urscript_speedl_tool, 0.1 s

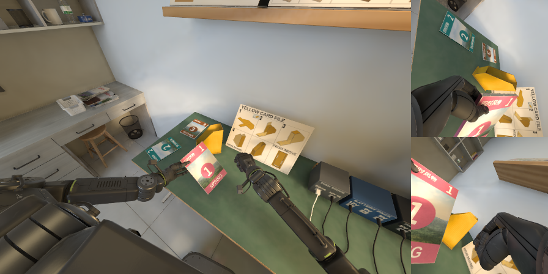R 142 525 372, -14 83 54, -22 -56 80, 0, tips 18 37 68, 15 40 104, 5 36 62, -9 33 56, -19 32 50. L -80 519 362, 90 -1 43, 29 -71 -64, 2, tips 15 -31 104, 18 -45 105, 5 -45 104, -10 -44 101, -23 -41 91. Base. Head 22 44. Camera 734, 0 70 71, 100 0 0

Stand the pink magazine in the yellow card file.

speedl(in_tool([0.000, 0.000, 0.000, 0.00, 0.00, 0.00]), a=5) # right
rq_move(255) # right
set_thumb([0.000, 0.000, 0.000]) # right
set_index([0.000, 0.000, 0.000]) # right
set_middle([0.000, 0.000, 0.000]) # right
set_ring([0.000, 0.000, 0.000]) # right
set_little([0.000, 0.000, 0.000]) # right
speedl(in_tool([0.178, -0.073, -0.003, -0.14, -0.24, 0.63]), a=5) # left
rq_move(255) # left
set_thumb([0.000, 0.000, 0.000]) # left
set_index([0.000, 0.000, 0.000]) # left
set_middle([0.000, 0.000, 0.000]) # left
set_ring([0.000, 0.000, 0.000]) # left
set_little([0.000, 0.000, 0.000]) # left
set_base([0.000, 0.000, 0.00])
set_head([0.00, 0.00])
